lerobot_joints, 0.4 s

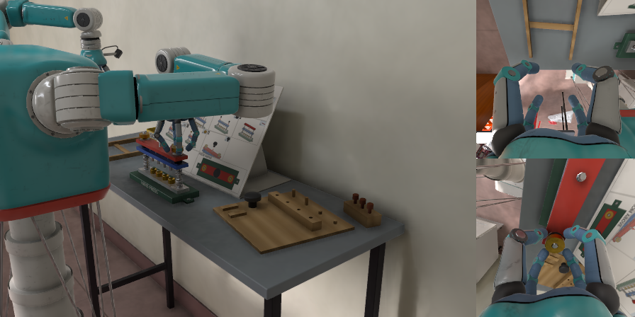R joints 83 38 -66 118 -89 95 -58, 351 -81 136, 0 0 -100, 90 -45 0, 38, tips 0 -26 123, 25 0 123, 0 26 123, -25 0 123. L joints 112 100 -98 129 -69 85 2, 334 367 219, 0 -1 -100, 70 -71 0, 67, tips 0 40 123, 40 0 123, 0 -40 123, -41 0 123. Torso joints 397. Base. Camera -266 -1102 506, 59 74 -32, 78 -62 -1
{"right_j1.pos": 83.4, "right_j2.pos": 38.5, "right_j3.pos": -65.7, "right_j4.pos": 117.7, "right_j5.pos": -89.2, "right_j6.pos": 95.4, "right_j7.pos": -58.2, "right_grip.pos": 30, "right_thumb_x.pos": 0.0, "right_thumb_y.pos": -25.5, "right_thumb_z.pos": 123.0, "right_index_x.pos": 25.2, "right_index_y.pos": 0.0, "right_index_z.pos": 122.9, "right_middle_x.pos": 0.0, "right_middle_y.pos": 25.6, "right_middle_z.pos": 123.2, "right_ring_x.pos": -25.3, "right_ring_y.pos": 0.0, "right_ring_z.pos": 123.0, "left_j1.pos": 111.9, "left_j2.pos": 100.0, "left_j3.pos": -97.9, "left_j4.pos": 128.5, "left_j5.pos": -69.0, "left_j6.pos": 84.6, "left_j7.pos": 1.6, "left_grip.pos": 53, "left_thumb_x.pos": 0.0, "left_thumb_y.pos": 40.3, "left_thumb_z.pos": 122.7, "left_index_x.pos": 40.5, "left_index_y.pos": 0.0, "left_index_z.pos": 122.7, "left_middle_x.pos": 0.0, "left_middle_y.pos": -40.3, "left_middle_z.pos": 122.7, "left_ring_x.pos": -40.6, "left_ring_y.pos": 0.0, "left_ring_z.pos": 122.7, "t1.pos": 397.2, "forward.pos": 0.0, "left.pos": 0.0, "turn_left.pos": 0.0}

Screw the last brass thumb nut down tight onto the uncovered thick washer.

{"right_j1.pos": 83.2, "right_j2.pos": 38.3, "right_j3.pos": -65.6, "right_j4.pos": 117.7, "right_j5.pos": -89.5, "right_j6.pos": 95.6, "right_j7.pos": -106.2, "right_grip.pos": 30, "right_thumb_x.pos": 0.0, "right_thumb_y.pos": -25.1, "right_thumb_z.pos": 123.0, "right_index_x.pos": 25.0, "right_index_y.pos": 0.0, "right_index_z.pos": 122.8, "right_middle_x.pos": 0.0, "right_middle_y.pos": 25.5, "right_middle_z.pos": 123.2, "right_ring_x.pos": -24.8, "right_ring_y.pos": 0.0, "right_ring_z.pos": 122.9, "left_j1.pos": 111.9, "left_j2.pos": 100.0, "left_j3.pos": -97.9, "left_j4.pos": 128.5, "left_j5.pos": -69.0, "left_j6.pos": 84.6, "left_j7.pos": 1.6, "left_grip.pos": 53, "left_thumb_x.pos": 0.0, "left_thumb_y.pos": 40.3, "left_thumb_z.pos": 122.8, "left_index_x.pos": 41.2, "left_index_y.pos": 0.0, "left_index_z.pos": 122.7, "left_middle_x.pos": 0.0, "left_middle_y.pos": -40.1, "left_middle_z.pos": 122.7, "left_ring_x.pos": -40.8, "left_ring_y.pos": 0.0, "left_ring_z.pos": 122.8, "t1.pos": 397.2, "forward.pos": 0.1, "left.pos": 0.0, "turn_left.pos": 0.0}
